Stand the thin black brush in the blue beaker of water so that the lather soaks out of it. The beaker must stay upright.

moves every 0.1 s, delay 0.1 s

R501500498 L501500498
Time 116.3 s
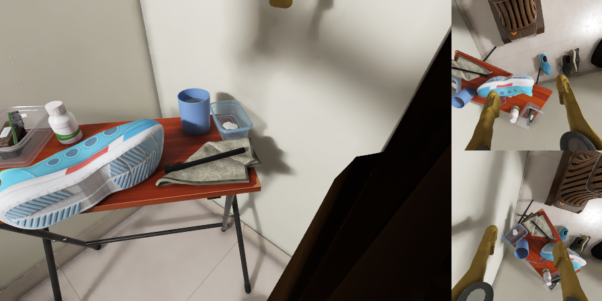C541 R531514348500600499435499424100e533401295 L440517283500600500435500424100e416441213

R499503499
R495509499500499500500
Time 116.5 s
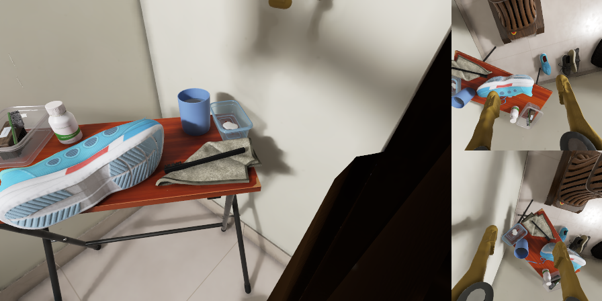C541 R531514347500600499435499424100e533401296 L440517283500600500435500424100e416441213

R489519498500495501500 L501499499
R482530497501489502485
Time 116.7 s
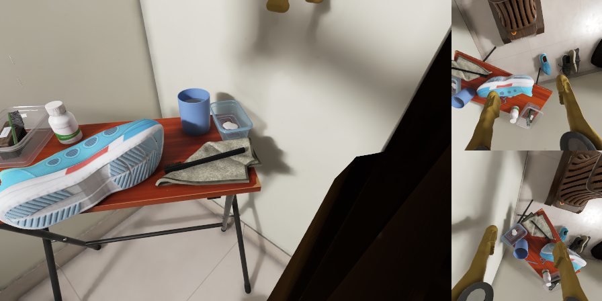C541 R529516347500600499436499423100e532402297 L439517283500600500435500424100e416441213

R479538496501483502500
R478540496501479503482
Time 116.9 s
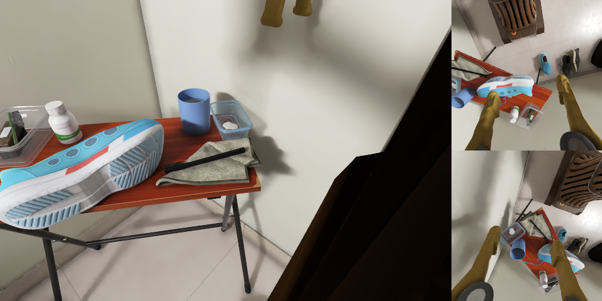C540 R522523350499600500443499418085e527405304 L435517287500600500435500424100e411441217

R480539496501477503500
R481538497501477504485
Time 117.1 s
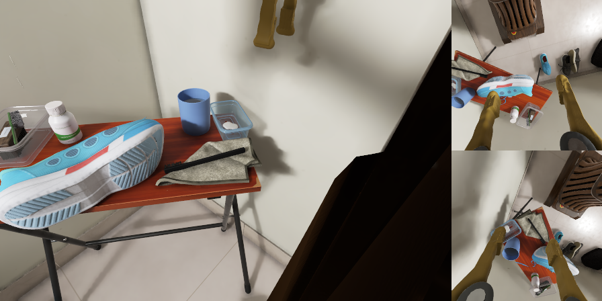C541 R522529347497600499454498411072e532408306 L439517283500600500435500424100e416441213

R482537496501477504500
R483537497501476504485
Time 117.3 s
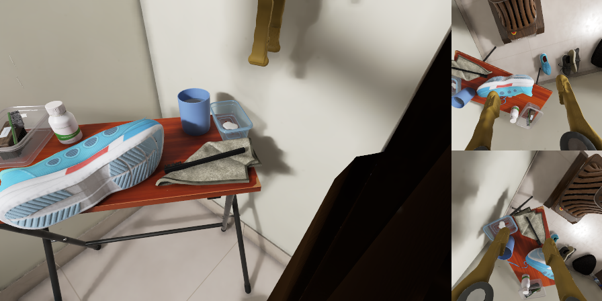C541 R519535346496600499466498406060e533412311 L440517283500600500435500424100e416441213

R485536497501476503500
R486536497501476503490
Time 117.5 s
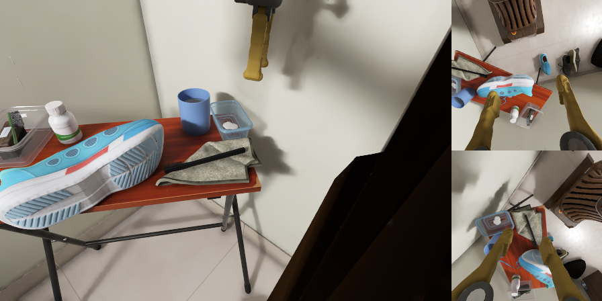C541 R516541346494600499479498402047e533416316 L439517283500600500435500424100e416441213

R488535497501476503500
R489535497501476504500
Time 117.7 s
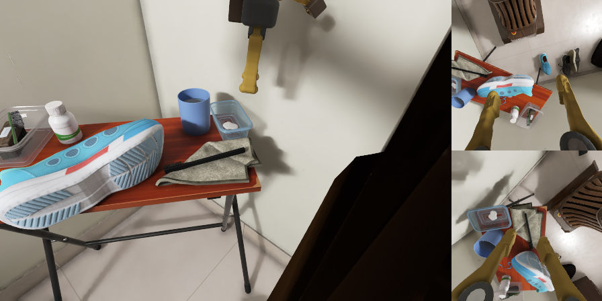C541 R514547345493600498493498400040e533421320 L439517283500600500435500424100e416441213

R490534497501477504500
R492533498502477504500
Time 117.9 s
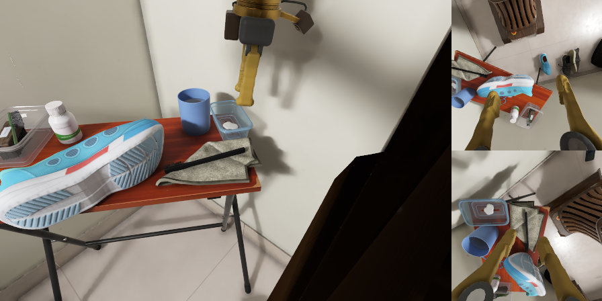C541 R512553345491600497506498400040e533425325 L440517283500600500435500424100e416441213

R493535498502479503500
R494538498501482503500
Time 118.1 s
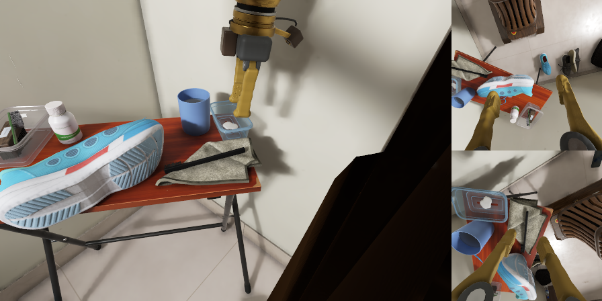C541 R511559345490599497519499402040e533430328 L439517283500600500435500424100e416441213

R495535498500487502500
R497528499
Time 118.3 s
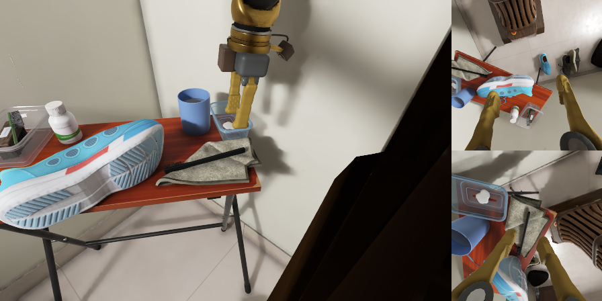C541 R510565345489599496527499404040e533436331 L439517283500600500435500424100e416441213

R499518499
hold
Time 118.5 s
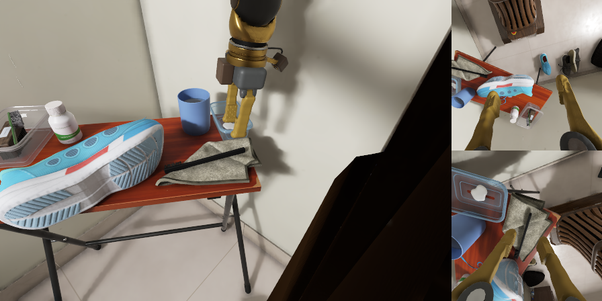C541 R509569344489599496529499404040e533440332 L439517283500600500435500424100e416441213

R501503499
hold
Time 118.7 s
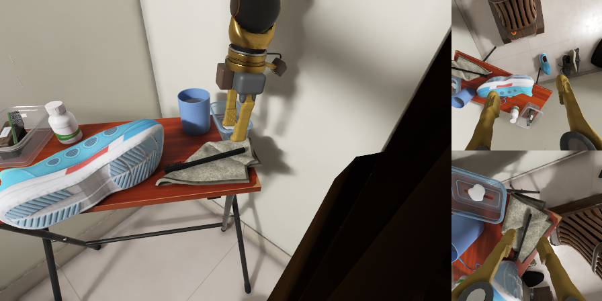C541 R509570345489599496530499404040e533441333 L439517283500600500435500424100e416441213

hold
hold
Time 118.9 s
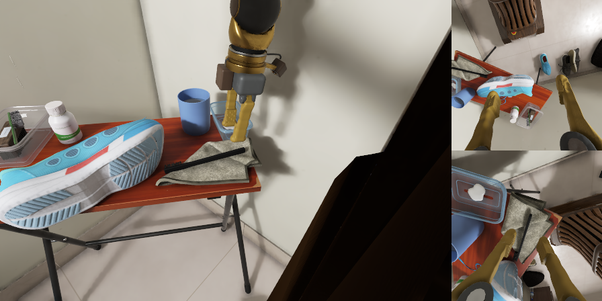C541 R509570344489599496530499404040e533441333 L439517283500600500435500424100e416441213

hold
R502499499
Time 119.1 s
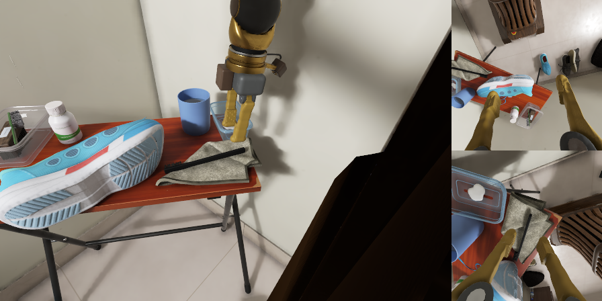C541 R509570344489599496530499404040e533441333 L439517283500600500435500424100e416441213

hold
R502498499
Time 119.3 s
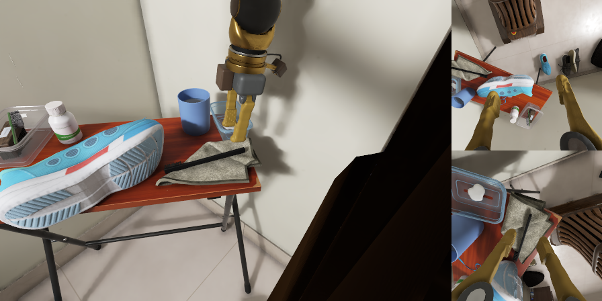C541 R509570344489599496530499404040e533441333 L439517283500600500435500424100e416441213

hold
R502499499
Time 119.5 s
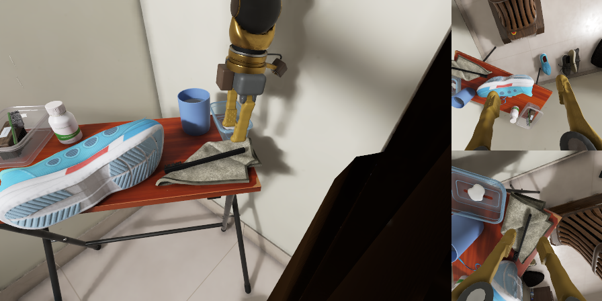C541 R509570344489599496530499404040e533441333 L440517283500600500435500424100e416441213

hold
hold
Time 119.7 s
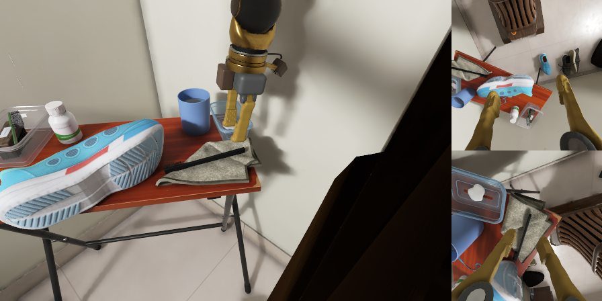C541 R509570344489599496530499404040e533441333 L440517283500600500435500424100e416441213

R501505499
R501511499501499500500
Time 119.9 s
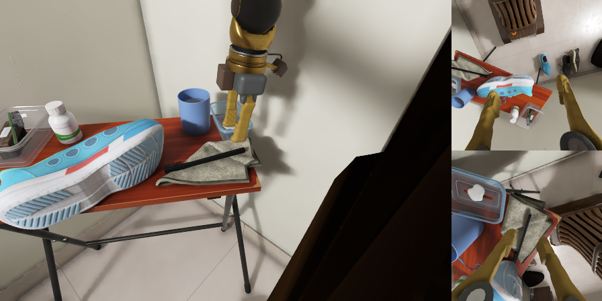C541 R509570344489599496530499404040e533441333 L440517283500600500435500424100e416441213

R500520499
R500527498
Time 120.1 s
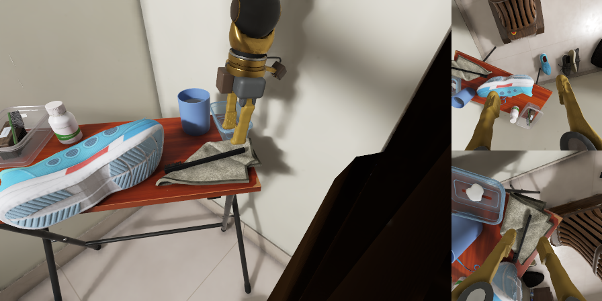C541 R509573344489599496530500405040e532444334 L439517283500600500435500424100e416441213

R499529498
R499528499
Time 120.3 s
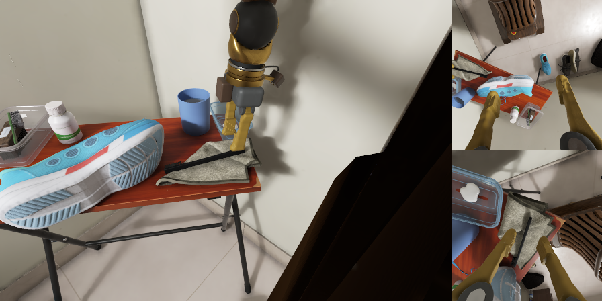C541 R509578344489599496530500405040e531448335 L440517283500600500435500424100e416441213

R500521499
R501515499
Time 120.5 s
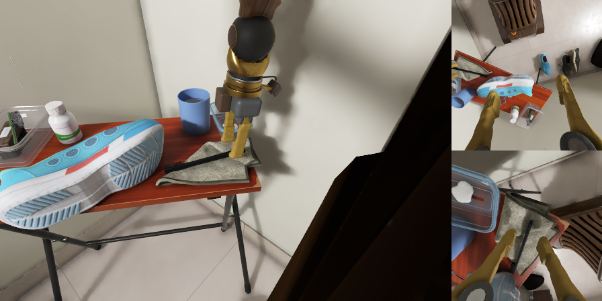C541 R508582344489599496530500405040e530452336 L440517283500600500435500424100e416441213

R501508499
R501503499501500501500
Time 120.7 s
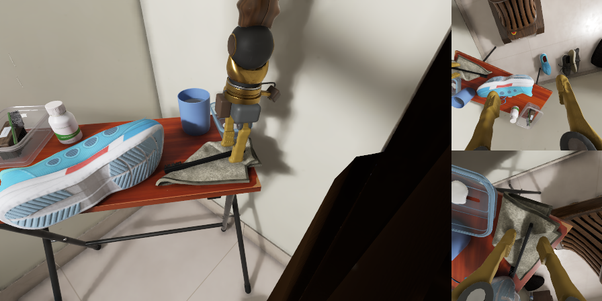C541 R508584344489599496530500405040e530454336 L440517283500600500435500424100e416441213

hold
R501499499500500500460
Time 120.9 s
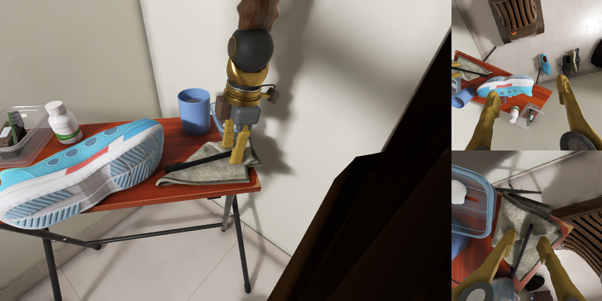C541 R508584344488599497530501405040e530454336 L439517283500600500435500424100e416441213

R501499499500500500500
hold
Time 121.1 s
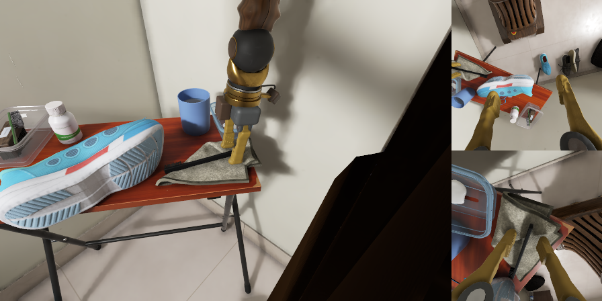C541 R508584344488599497530500405026e530454336 L439517283500600500435500424100e416441213

hold
hold
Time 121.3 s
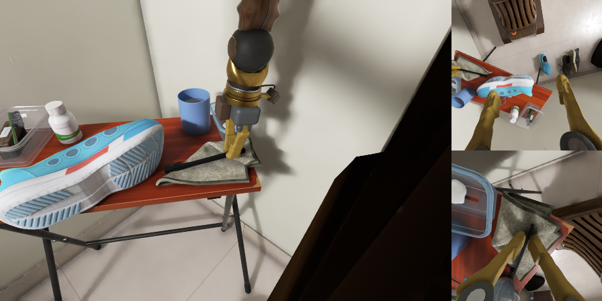C541 R508584344488599497530500405005e530454336 L440517283500600500435500424100e416441213

hold
hold
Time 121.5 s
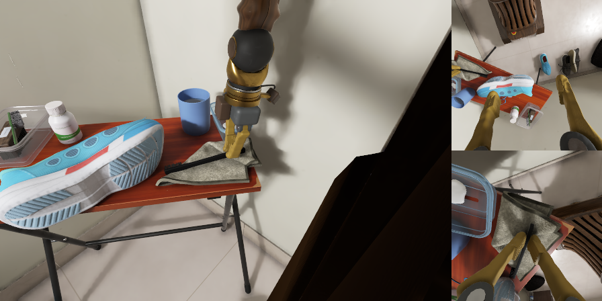C541 R508584344488599497530500405005e530454336 L439517283500600500435500424100e416441213

hold
R504492500
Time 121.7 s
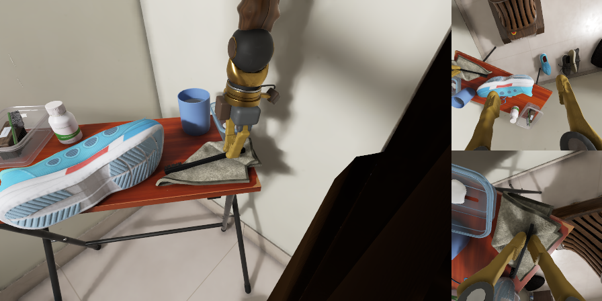C541 R508584344488599497530500405005e530454336 L440517283500600500435500424100e416441213

R506484502501500499500
R507468504503499494500
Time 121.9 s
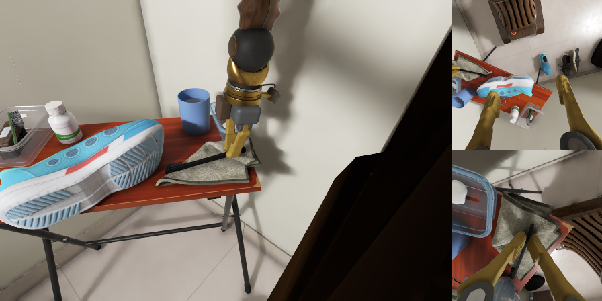C541 R509582344488599497530501405005e531453336 L440517283500600500435500424100e416441213

R507454507505497489500
R506443511508496485500
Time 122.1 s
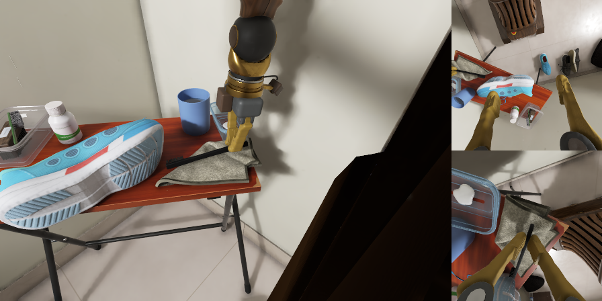C541 R510576345493600499532501405005e527446333 L440517283500600500435500424100e416441213

R504437515509495482500e437457446
R502436519510495480500e435466439
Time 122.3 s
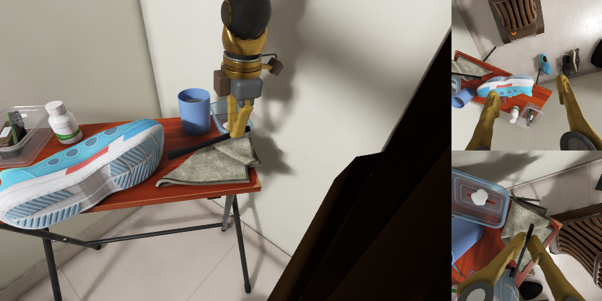C541 R511567347502600503534503406005e519437326 L440517283500600500435500424100e416441213

R499437522511494479500
R497440525511494479500
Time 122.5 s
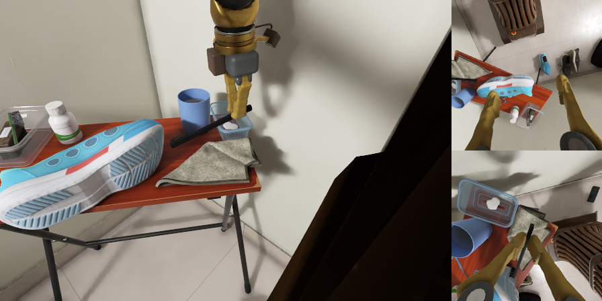C541 R510557351512599509538504407005e510431316 L439517283500600500435500424100e416441213

R495444528511494479500
R493448531511494479500
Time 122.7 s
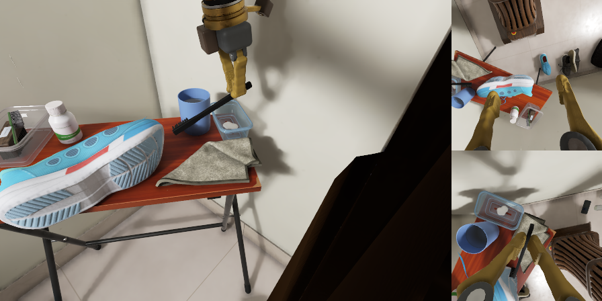C540 R506548358523596515541505409005e499429309 L435517287500600500435500424100e412441217

R491453531511494479500
R490457532511494479500
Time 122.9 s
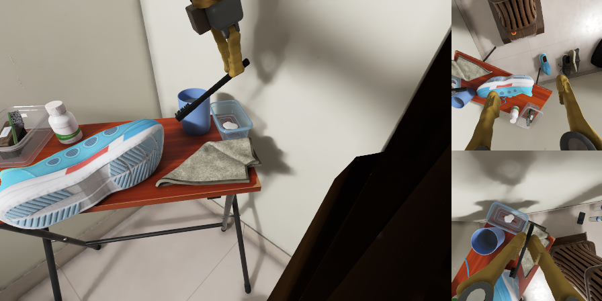C541 R508540360533592522545505411005e497429299 L439517283500600500435500424100e416441213

R488462532511495479500
R487466533511494479500e475536491
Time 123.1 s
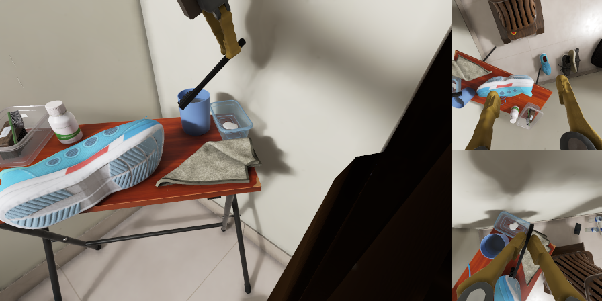C540 R502534369543586528548505412005e488432298 L435517287500600500435500424100e412441217

R486470532511494479500e482536502
R485475532511494480500e487537511
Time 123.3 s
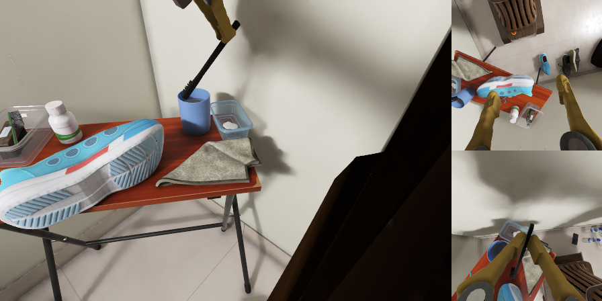C540 R500529374552579534551503414005e485436296 L435517287500600500435500424100e412441217

R485480532511494480500e491539518
R486488531510494481500
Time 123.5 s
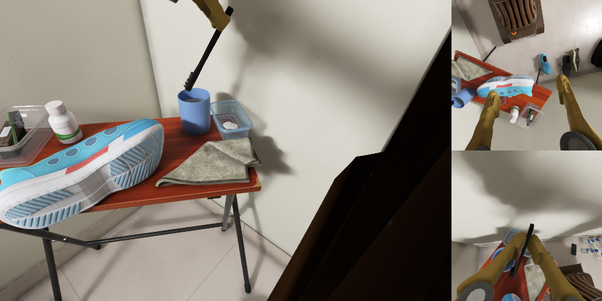C540 R497525380559570540554502416005e483440297 L435517287500600500435500424100e412441217

R488495528509495483500
R492502520507496488500
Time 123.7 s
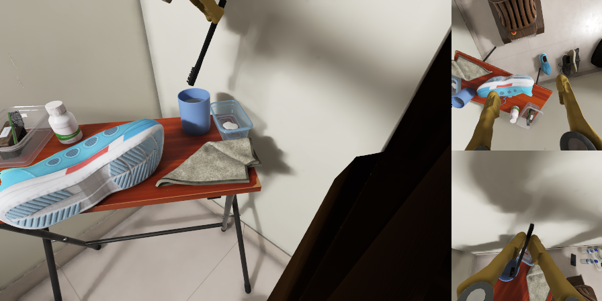C541 R499524382564562545557501418005e486445295 L440517283500600500435500424100e416441213

R496507512
R499507505
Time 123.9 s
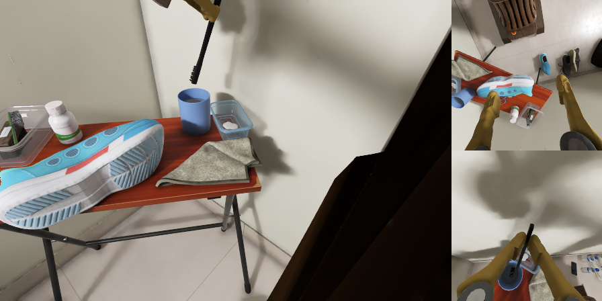C541 R498525384567557548558500419005e485450296 L440517283500600500435500424100e416441213

R501504502501499499500
hold
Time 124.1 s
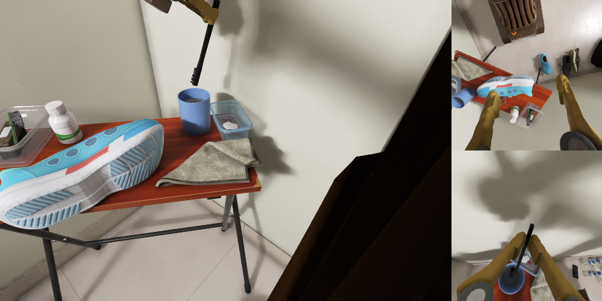C541 R498526385567556549559500419005e485451297 L440517283500600500435500424100e416441213

hold
hold
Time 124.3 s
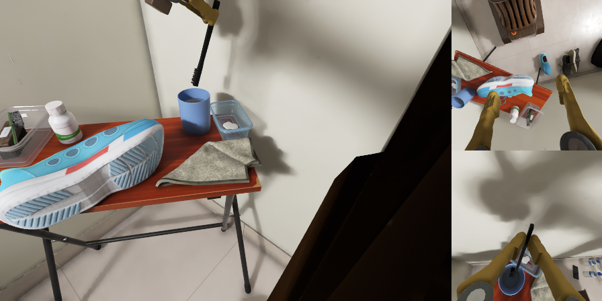C541 R498526385567556549559500419005e485451297 L440517283500600500435500424100e416441213

R500507498
R498515497
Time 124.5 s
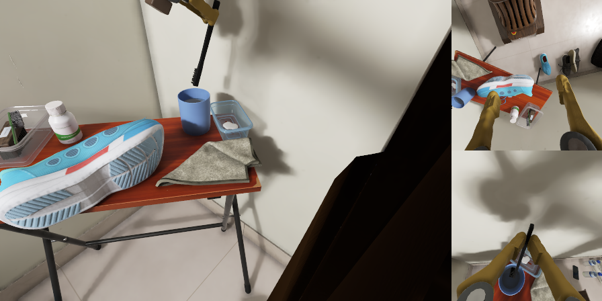C541 R498527385567556549559500419005e485452297 L440517283500600500435500424100e416441213

R497527496
R496535495
